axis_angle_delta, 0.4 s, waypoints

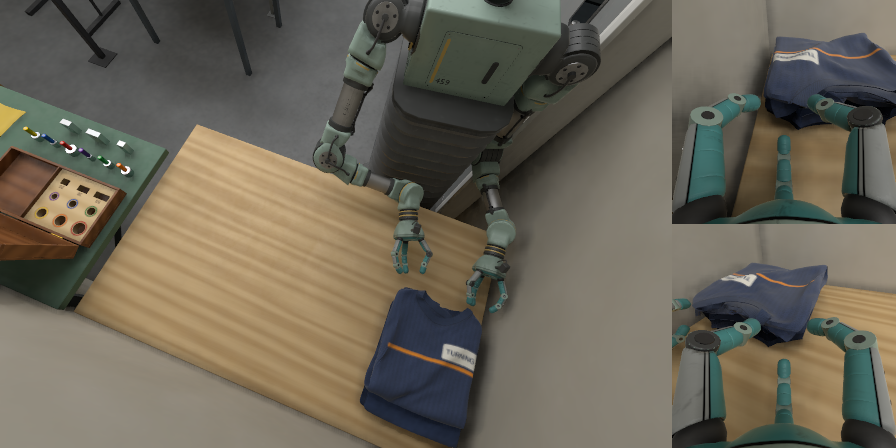R 514 23 897, 96 21 -20, 9 -87 -49, 61, tips 0 -39 147, 33 19 147, -33 19 147. L 564 251 879, 97 -13 -21, -1 -87 49, 61, tips 0 39 147, 34 -19 147, -33 -19 146. Base. Camera 744 -195 1822, -33 -4 -94, -23 97 4

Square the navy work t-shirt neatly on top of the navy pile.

right position: 4.3 1.5 -2.0; rotation: 0.36 -0.51 -0.78 0.6; gripper: 6.9; thumb: 0.0 -0.4 0.0; index: 0.3 0.2 0.0; middle: -0.3 0.2 0.0
left position: 3.2 -0.2 -0.6; gripper: 6.9; thumb: 0.0 0.4 0.0; index: 0.3 -0.2 0.0; middle: -0.3 -0.2 0.0
base: 0.0 0.0 0.0
